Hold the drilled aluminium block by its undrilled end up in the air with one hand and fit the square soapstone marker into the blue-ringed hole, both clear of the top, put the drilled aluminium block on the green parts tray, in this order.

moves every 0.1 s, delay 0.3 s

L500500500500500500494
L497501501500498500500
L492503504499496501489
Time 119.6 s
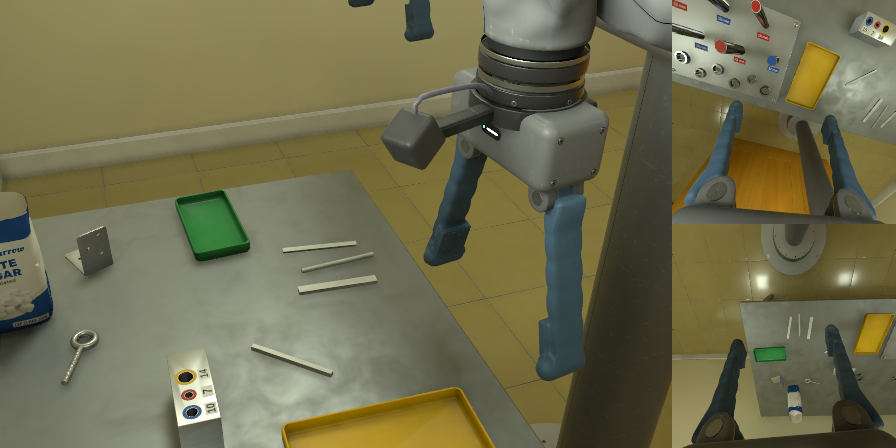C533 R516574477500600500545500411124e500517559 L530590362500600500455500589124e609540340

L483507509498491501500
L474512514497485502483
L466515517497480503500
L461517519497478504494
L459518521496477504500
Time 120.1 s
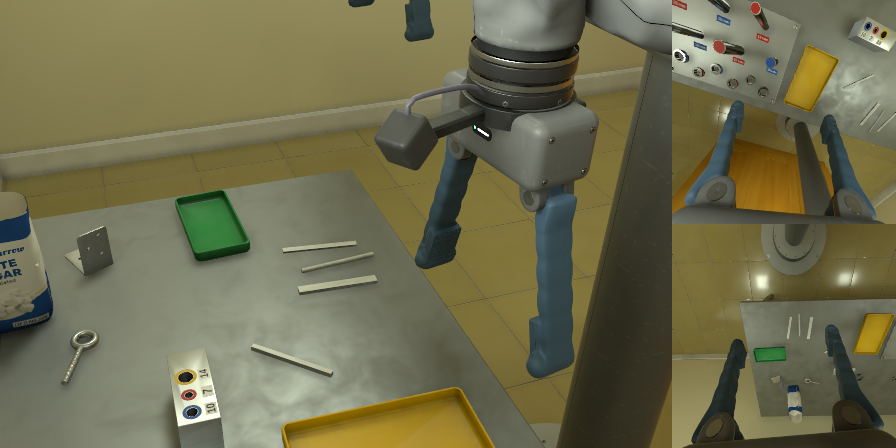C533 R516574477500600500545500411124e500517559 L528590363499600499451500587114e607540340

L459518522496477504495
L459518522496476504500
L459518521496476504494
L458518521496476504500
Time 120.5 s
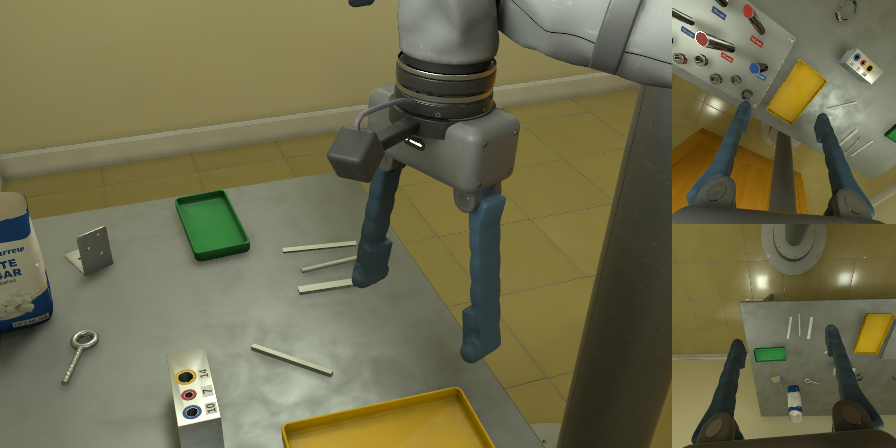C533 R516574477500600500545500411124e500517559 L516596369497600495432502573101e596541344

L458518521496476505495
L458518521496476505500
L458518521496476505494
L458518521496476504500
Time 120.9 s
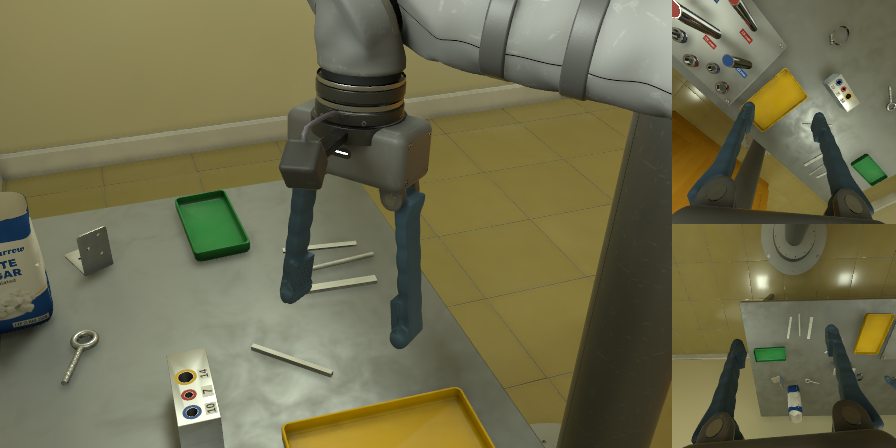C533 R516574477500600500545500411124e500517559 L502602376496599489414502551090e582542352

L459518522496476504494
L459518521496477504500
L459518521496477505494
L459519520495477505500
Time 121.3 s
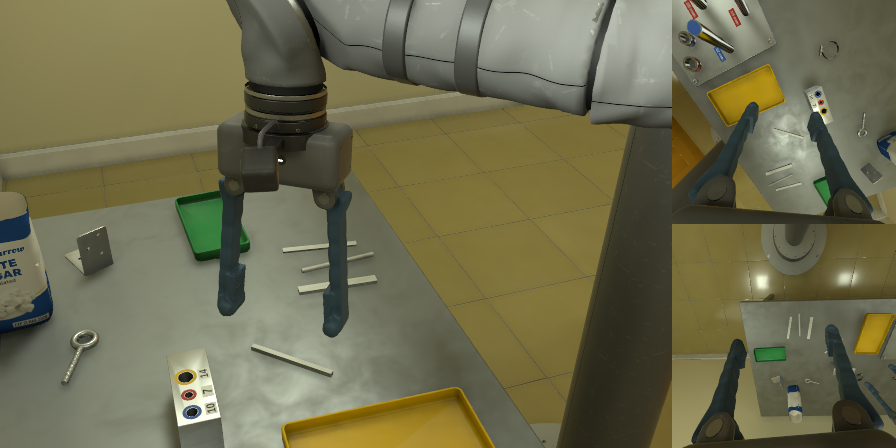C533 R516574477500600500545500411124e500517559 L488608383496599484403500525079e568543363

L461520520495476505500
L467524517496478504500
L476530513496481504500
L485532507497486503500
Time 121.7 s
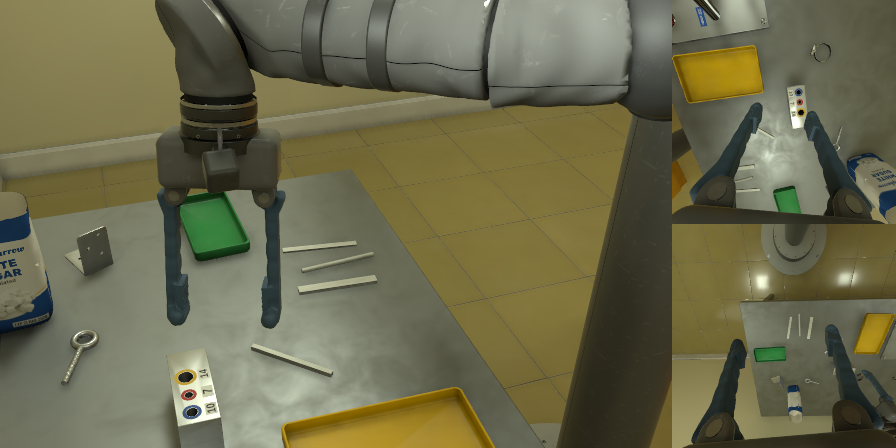C533 R516574477500600500545500411124e500517559 L474615390498598478400497498068e555545380

L493529503498491503500
L497520501
hold
hold
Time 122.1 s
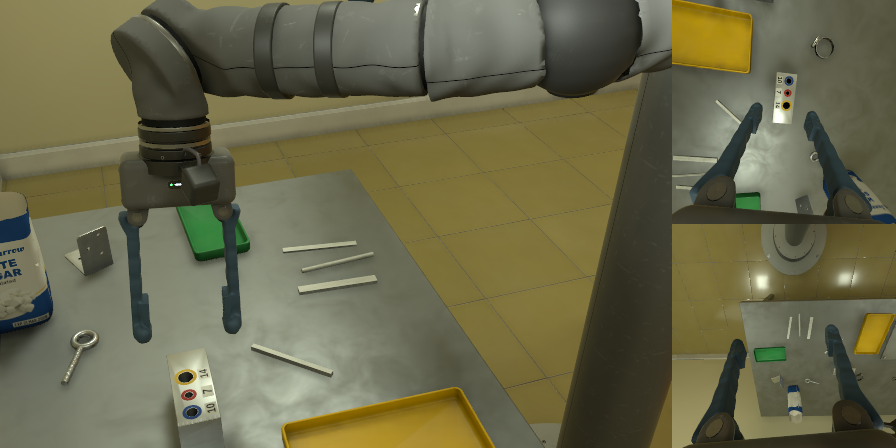C533 R516574477500600500545500411124e500517559 L465624394500596474404493475068e546550399

hold
hold
L500503500
L500506500
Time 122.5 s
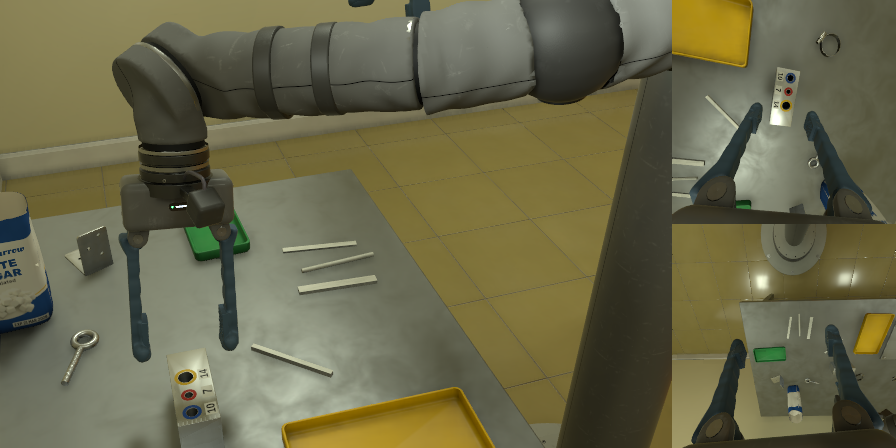C533 R516574477500600500545500411124e500517559 L464629395500596473405491471068e546553402

L501513500
L501518500
L501523500
L500525500
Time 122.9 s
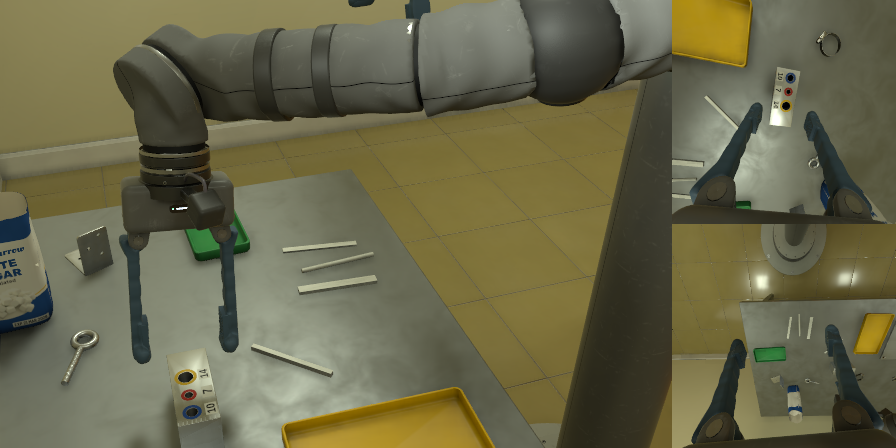C533 R516574477500600500545500411124e500517559 L464629395499596473405491471068e546553402

L500522499
L499517500499500500460
L500511500499500500460
L500507500500500500460
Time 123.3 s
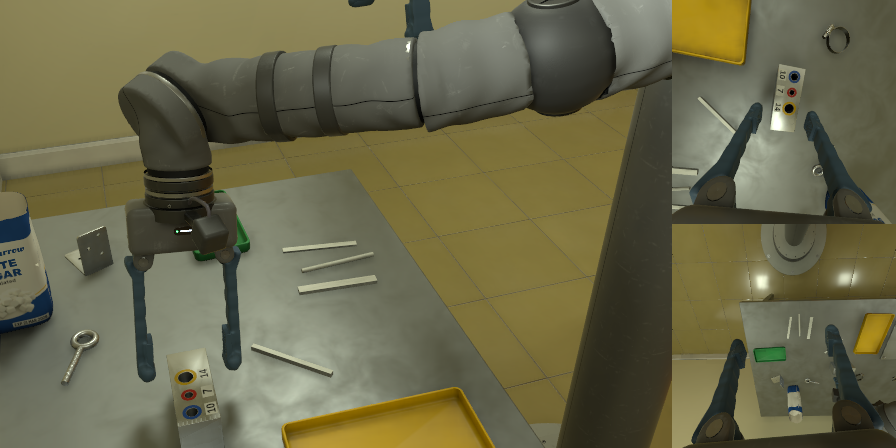C533 R516574477500600500545500411124e500517559 L464636395500596473405492471068e546557405

L500503500500500500500
hold
L499500501500500500460
L500500500500500500490
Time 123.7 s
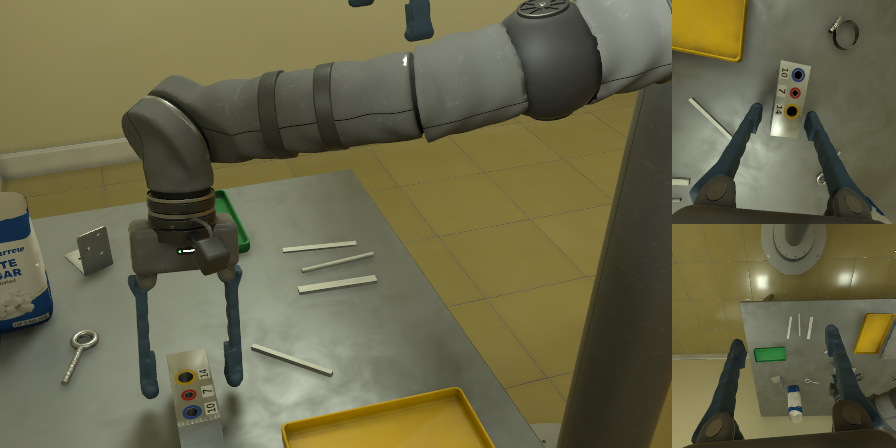C533 R516574477500600500545500411124e500517559 L464641395500596472405492471068e546559408

L500500500500500500490
L500500500500500500490
hold
hold
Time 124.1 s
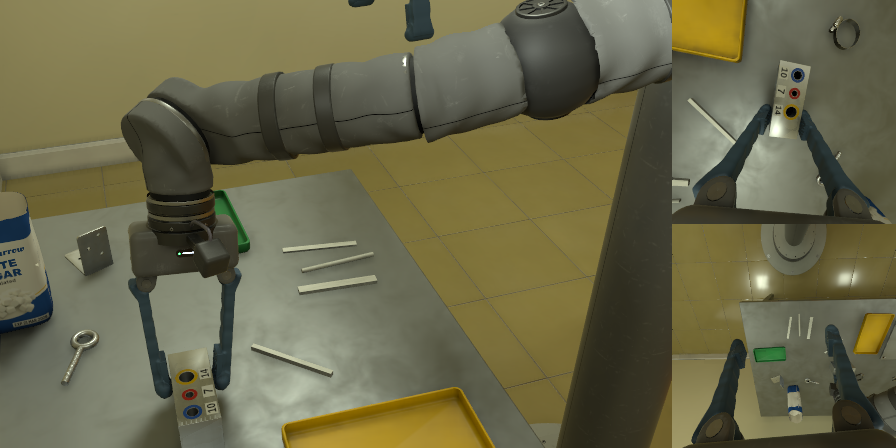C533 R516574477500600500545500411124e500517559 L464641395500596473405492471040e545560409

hold
hold
R500500500500500500492 L500494500
R500500500500500500483 L500487500
L499475500500503500500
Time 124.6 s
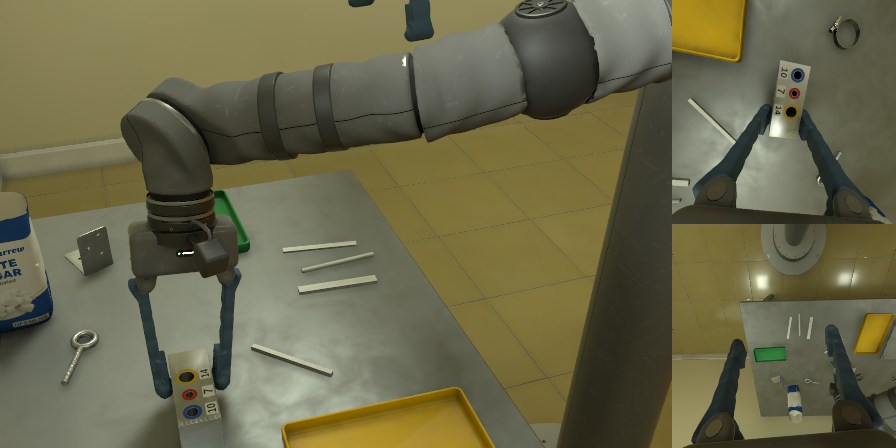C533 R516574477500600500545500411124e500517559 L464641395500596473405492471040e545560409

R500500500500500500482 L499465499500508500500
L500463497500514500500
R500500500500500500491 L501466493499518500500
L501476489500521500500
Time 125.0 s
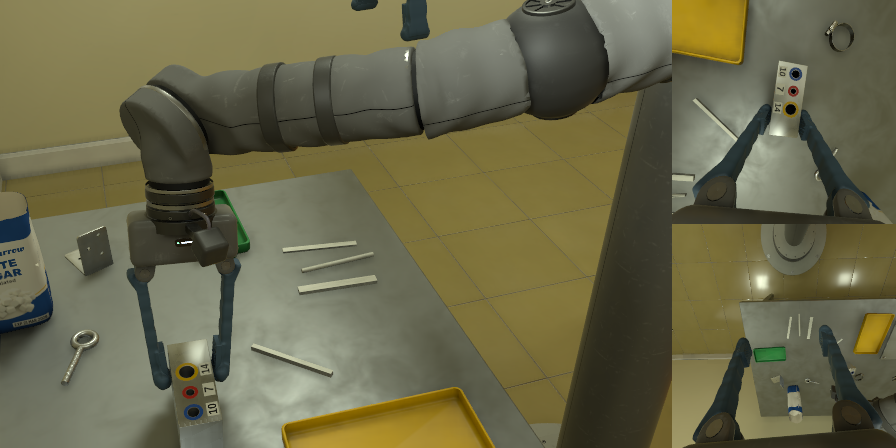C533 R516574477500600500545500411102e500517559 L464637395499596473404492473039e546558406

R500500500500500500492 L501484487500523500500
L501489484500523499500e512494472
R500501499500500500491 L501491484500523499500e512495474
R498505494500502501500 L501492484499523499500e512495475
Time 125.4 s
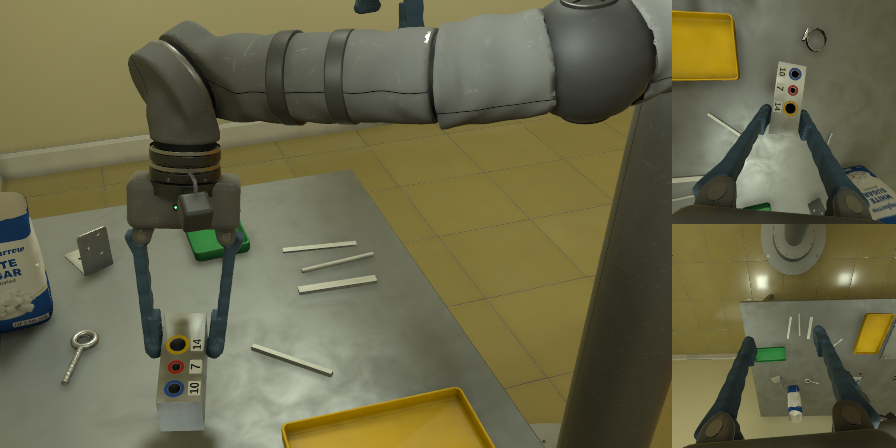C533 R516574477500600500545500411085e500517559 L464627392493596474401491493040e549553394

R495510486500505501491 L501493485499523500500
R491520473500510502500 L501492484499523500500
R486529462500514503492 L501492484500523500500
R483537453500517503500 L502492484500523500500
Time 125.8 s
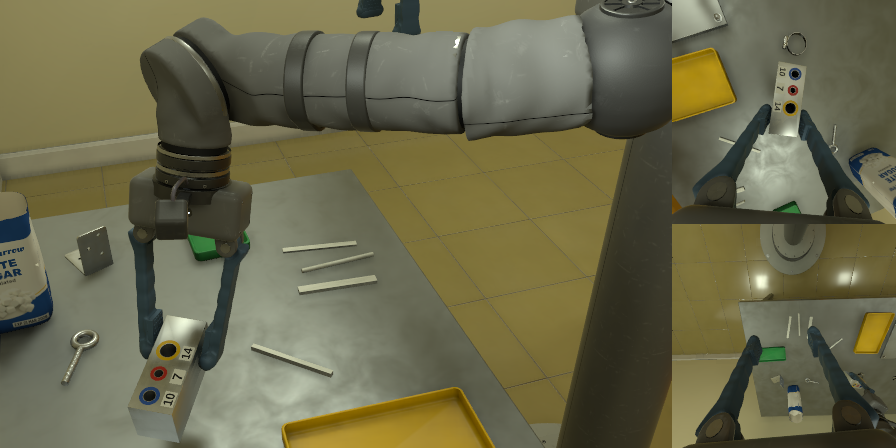C533 R515575476500600500544500410068e500518558 L464624387487596476403492521040e553552384

R480541448500518504491 L502492484500523500500
R480542446500519504500 L502492484499523500500
R479543445499519505492 L501492485498523499500
R480542445499519505500 L502492484497523499500
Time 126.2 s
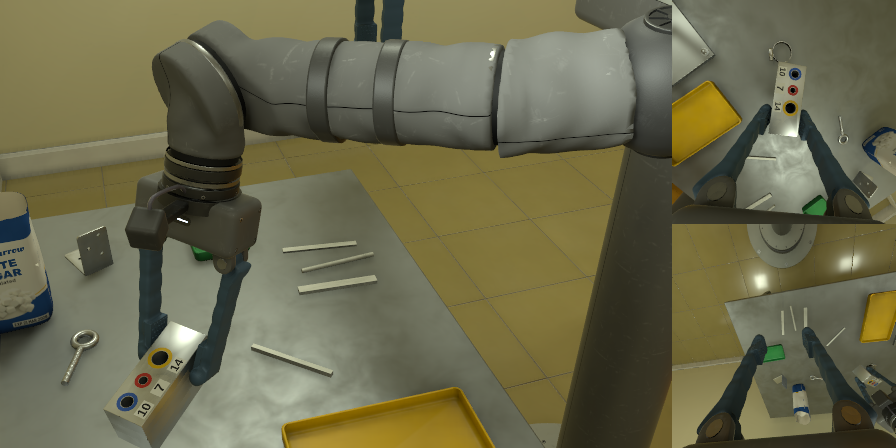C533 R511585463497600501529501404052e497522547 L465622382481596481412492546040e558552377

R480542446499519505491e505530446 L501492485497523499500
R480542446499519505500 L502491484498523499500
R480542446499519505492 L502492484498523499500
R479542446499519505500 L502492484498523499500
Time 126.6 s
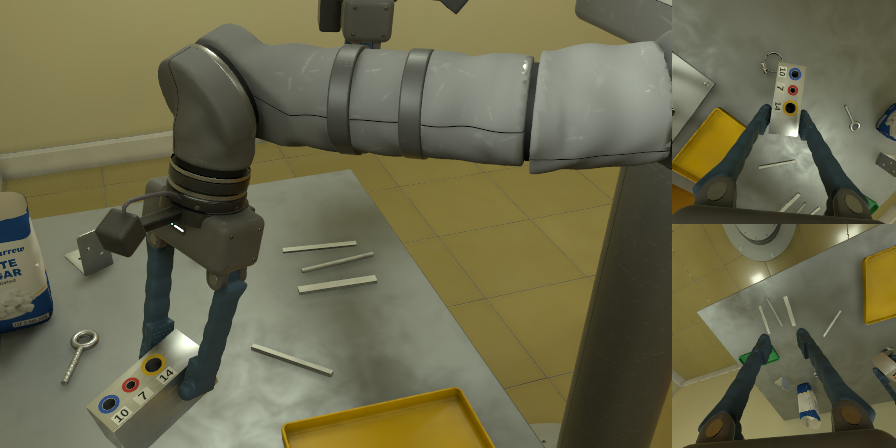C533 R504599445493600502507503400035e497530528 L466620376477596485428494569040e562552372

R480542446499519505491 L502492485498523499500
R480543447499519505500 L501492485498523499500
R481544451499519505500 L502492484497523500500
R485545461499517505500 L502492484497523500500
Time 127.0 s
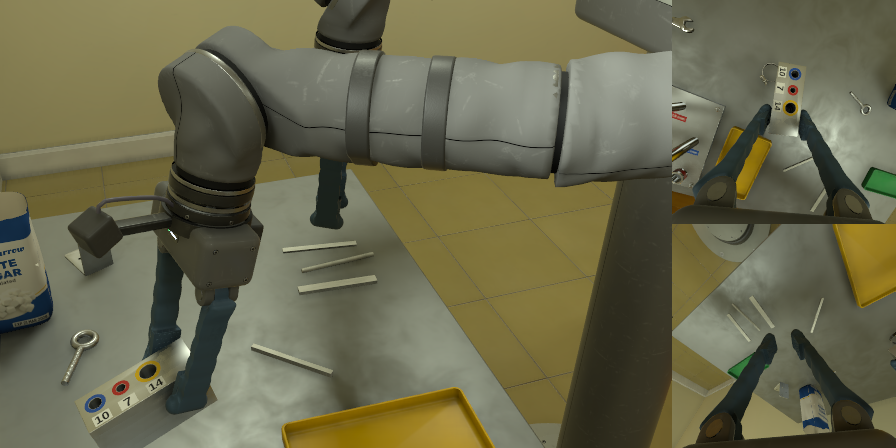C533 R498613427490599505484503401019e501539509 L466618371475596490449496586040e565552368

R489544472499514505500 L502492486498521500500
R494537485498510504500 L501493489498517499500
R497528493 L501495492499512500500
R498516498 L500497496499507500500
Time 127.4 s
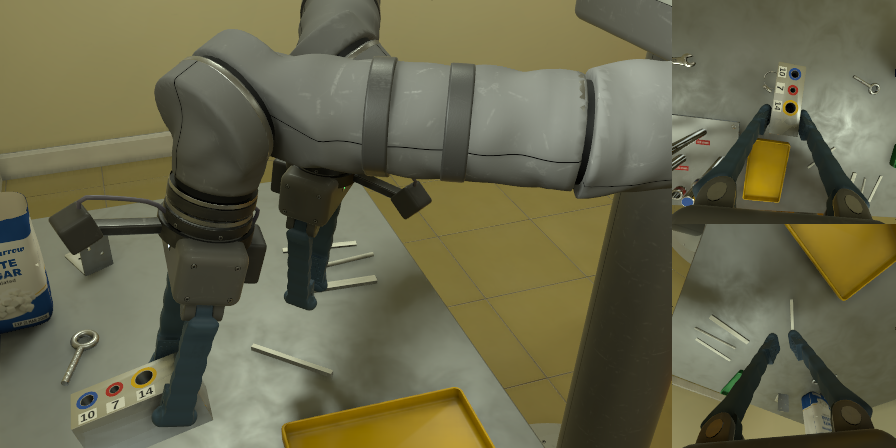C533 R492628411487599508464502407015e511549490 L467616366474596494474499596040e567552366

hold
L500498499
hold
hold
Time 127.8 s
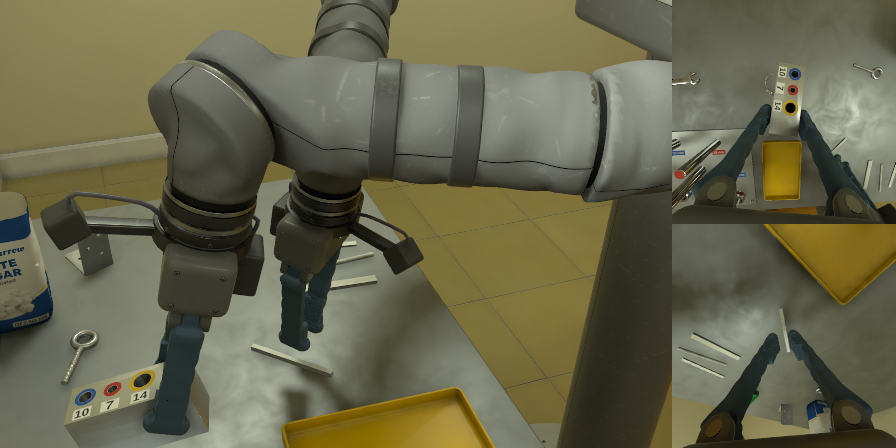C533 R491637409485599507458500409015e517555484 L467615363474597497487500599040e568552365

hold
R500505500
R500510500
R500518500501501500500
R500522500
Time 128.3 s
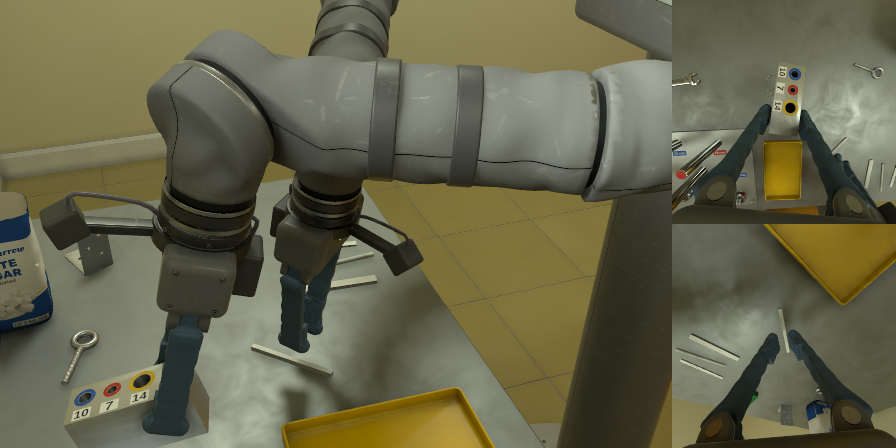C533 R491637409484599507458500409015e516556484 L467614363474597496488500599040e567552365

R500521500
R500517500e506514498
R500511500
R500507500
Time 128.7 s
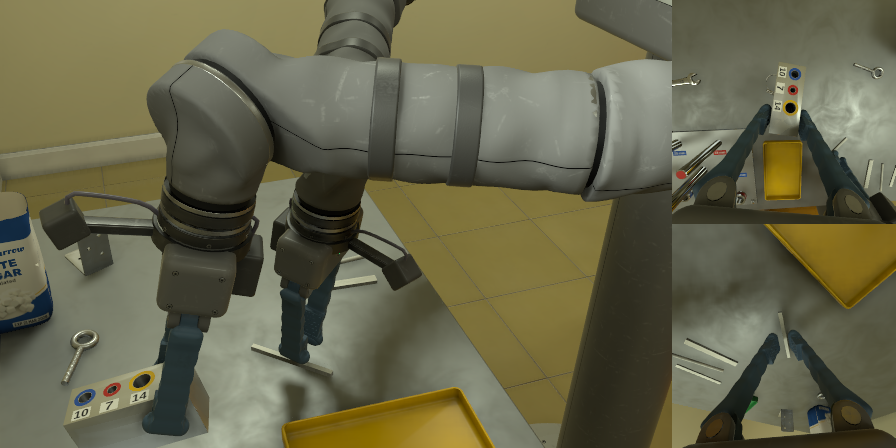C533 R491642408485598508457500410015e518559483 L467614363474597496488500599040e567552365

hold
R500502500
hold
hold
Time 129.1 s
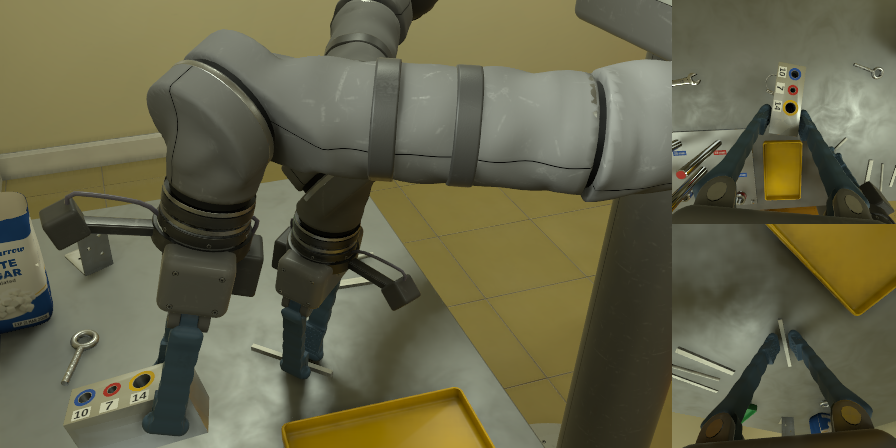C533 R491647408485598508457501410015e520562482 L467614363474597496488500599040e567552365

R500502500500500500493
R500502500500500500493
R500502500500500500493
hold
R500501500500500500494
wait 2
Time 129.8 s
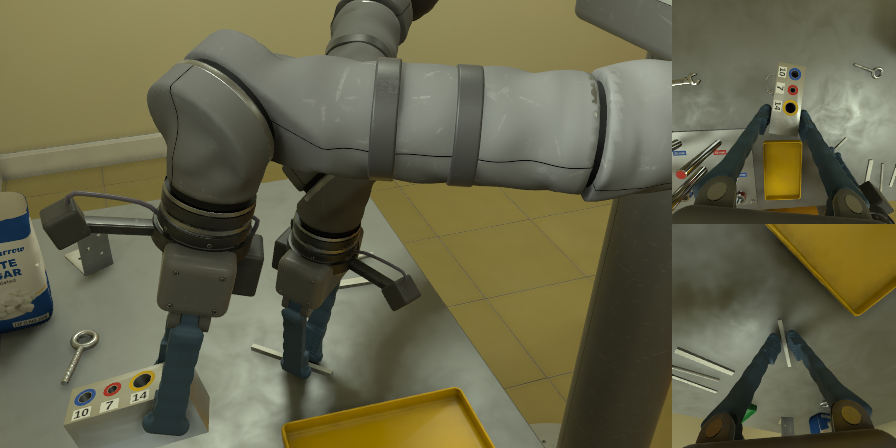C533 R491647408484598508457500410006e520562482 L467614363474597496488500599040e567552365

hold
hold
hold
hold
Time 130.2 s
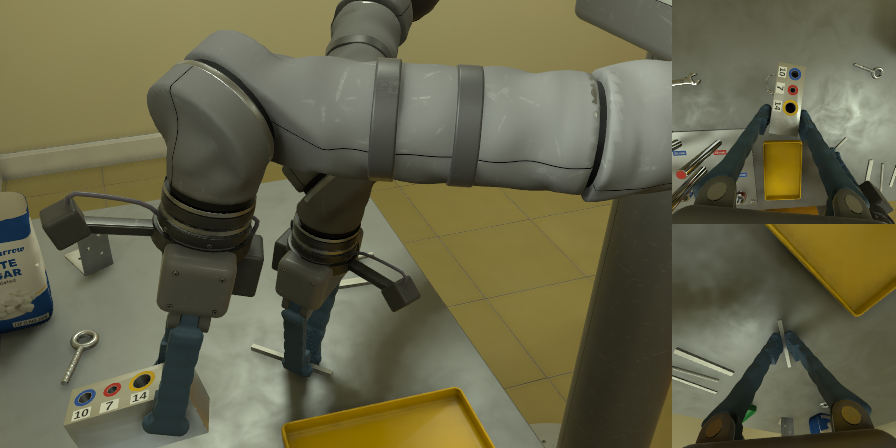C533 R491647408484598508457500410004e520562482 L467614363474597496488500599040e567552365

hold
R500495501 L501499503500501500500
R500488501 L502499507500503500500
R500475500498501499500 L503498514500505501500
R501464500496502496500 L504498519500507501500e504498495
R500459501493503492500 L505498524500508501500
R498459504490505488500 L506498526500509500500
R495466508487506484500 L506498527500509500500
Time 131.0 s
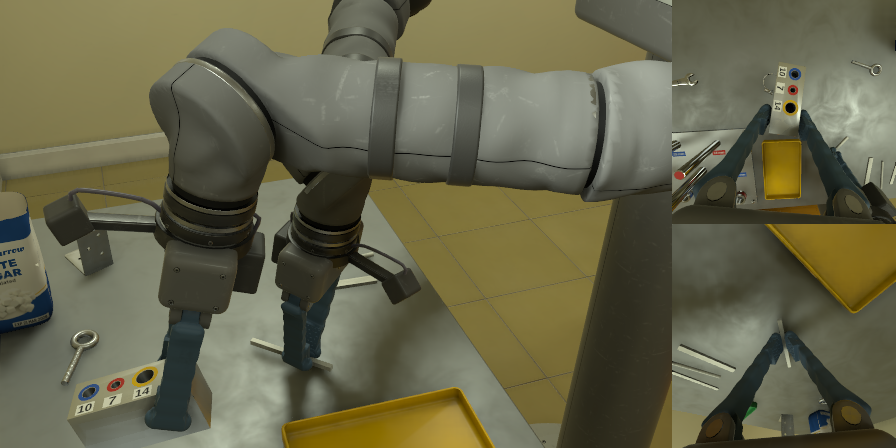C533 R491644408484599507457500410004e519560483 L468615365474597497490500600040e568552365

R493472512485506483500 L506499527501509500500
R490477515485506482500 L506499527501509500500
R489480517485507482500 L506499527501509500500
R488481517485507482500 L506498527500509500500
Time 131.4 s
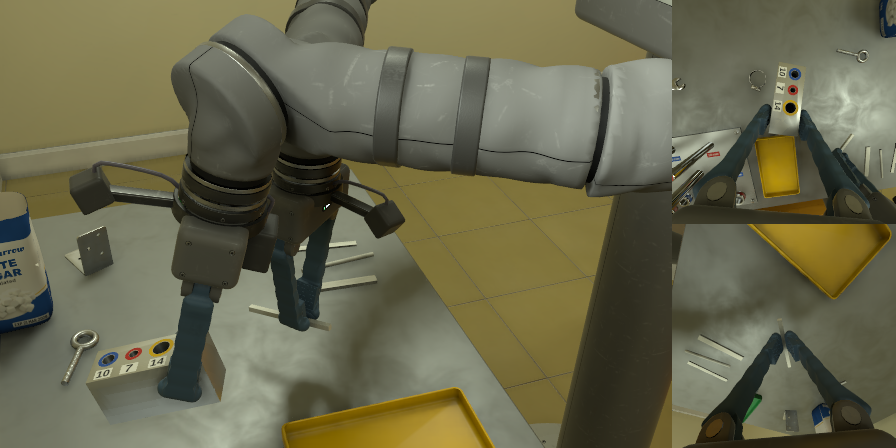C533 R491630409496600498452496412004e511555492 L469614373474596499500501600040e569552364

R488481518484507483500 L506498527500509500500
R488481518484507483500 L506498527500509500500
R487481518484507483500 L506498527500509500500
R488482518485507483500 L506498527500510500500
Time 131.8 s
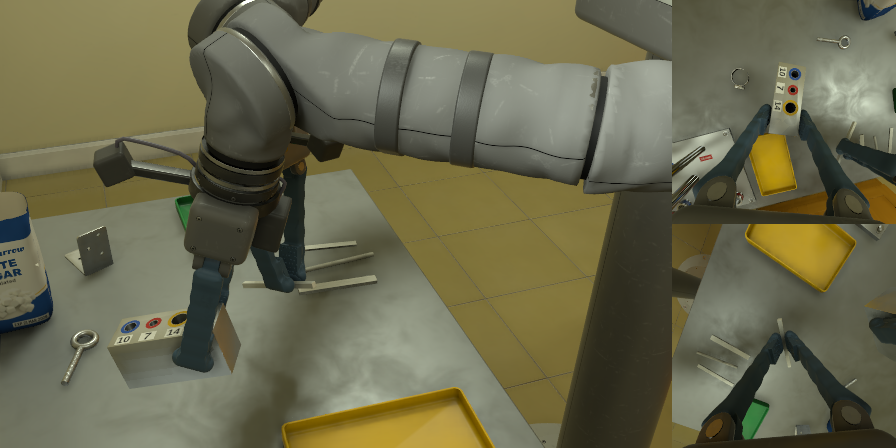C533 R487623414515597480444492417004e504557506 L471615382474597503511500599040e570553363

R488481518485507483500e499519530 L506498527500510500500
R488481518484507483500 L506498527500509501500
R487480518484507482500 L506498527500509501500
R486480518484507483500 L506499527500509500500
